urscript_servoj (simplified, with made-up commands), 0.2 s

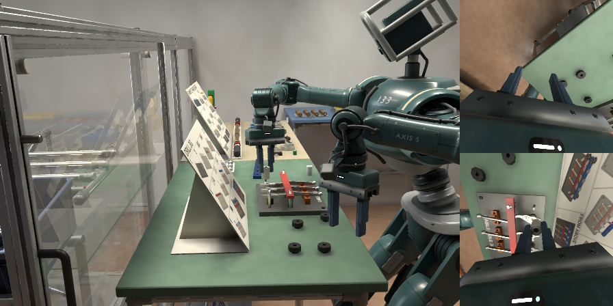R joints 97 25 -90 100 -81 86 -32, 434 -35 132, -1 12 -99, 96 27 2, 19. L joints 82 97 -72 128 97 -97 -110, 297 402 133, 0 0 -100, 62 -79 0, 56. Torso joints 366. Base. Camera 505 1224 493, 3 -97 -24, -100 -2 -4
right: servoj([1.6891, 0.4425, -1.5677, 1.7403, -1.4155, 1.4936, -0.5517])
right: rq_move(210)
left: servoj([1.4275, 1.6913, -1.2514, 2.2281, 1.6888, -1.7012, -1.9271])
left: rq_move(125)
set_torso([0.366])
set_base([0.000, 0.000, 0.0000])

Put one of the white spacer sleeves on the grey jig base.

right: servoj([1.6817, 0.3650, -1.5702, 1.6994, -1.4108, 1.4945, -0.5064])
right: rq_move(255)
